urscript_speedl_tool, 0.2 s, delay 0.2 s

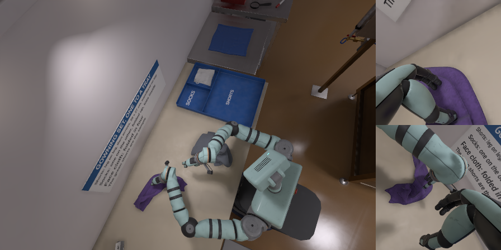R -77 1051 186, 0 100 0, -100 0 -5, 52, tips 13 7 104, 18 72 106, 3 71 106. L -297 1191 115, 0 100 0, 94 0 34, 52, tips 13 -7 104, 18 -72 106, 4 -71 105. Base. Camera 1213, -9 92 39, 100 10 0

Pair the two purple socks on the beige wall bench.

speedl(in_tool([0.000, 0.000, 0.000, 0.00, 0.00, 0.00]), a=5) # right
rq_move(90) # right
set_thumb([0.000, 0.000, 0.000]) # right
set_index([0.000, 0.000, 0.000]) # right
set_middle([0.000, 0.000, 0.000]) # right
speedl(in_tool([0.000, -0.005, 0.001, 0.00, 0.00, 0.00]), a=5) # left
rq_move(89) # left
set_thumb([0.000, 0.000, 0.000]) # left
set_index([0.000, 0.000, 0.000]) # left
set_middle([0.000, 0.000, 0.000]) # left
set_base([0.000, 0.000, 0.00])
